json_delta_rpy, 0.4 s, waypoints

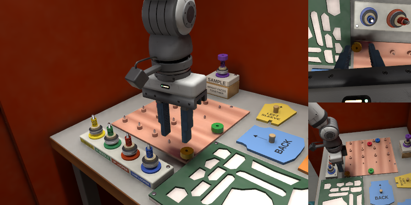R 456 -153 71, 0 0 -100, 40 92 0, 37. Base. Camera 7 -243 368, 86 25 -45, 23 -97 -9

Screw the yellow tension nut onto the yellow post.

{"arm": {"position": {"x": 14.7, "y": -17.7, "z": -27.9}, "rotation": {"roll": -0.4, "pitch": -0.5, "yaw": 4.4}}}
